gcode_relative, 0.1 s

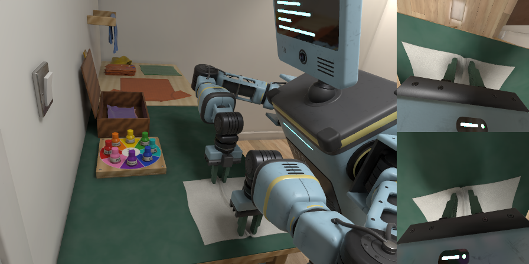R 376 -68 14, 0 0 -100, -100 -9 0, 27. L 356 156 14, -1 0 -100, 100 8 -1, 27. Base. Camera 642 636 551, -22 -87 -44, -98 19 11

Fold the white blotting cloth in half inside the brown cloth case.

T1 G91 G1 X0.5 Y0.2 Z-0.1 A-0.2 B-0.1 C0.2 S23.8
T2 G91 G1 X0.1 Y-0.2 Z-0.4 A0.1 B-0.2 C0.0 S24.2
